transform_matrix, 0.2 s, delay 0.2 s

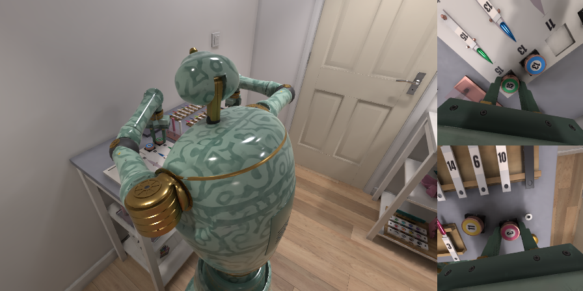R 397 -576 19, 0 1 -100, 9 -100 -1, 37. L 525 -126 37, 0 0 -100, 82 57 0, 37. Base. Camera -169 420 625, 44 -68 -59, -82 -57 3
right matrix: 0.996 0.092 0.004 0.397 0.092 -0.996 0.006 -0.576 0.005 -0.005 -1.000 0.019; gripper: 0.037
left matrix: -0.567 0.824 0.000 0.525 0.824 0.567 0.004 -0.126 0.004 0.002 -1.000 0.037; gripper: 0.037
base: 0.000 0.000 0.000

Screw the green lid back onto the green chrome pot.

right matrix: 0.996 0.092 0.004 0.397 0.092 -0.996 0.006 -0.576 0.005 -0.006 -1.000 0.019; gripper: 0.022
left matrix: -0.387 0.922 0.000 0.524 0.922 0.387 0.005 -0.126 0.004 0.002 -1.000 0.037; gripper: 0.022
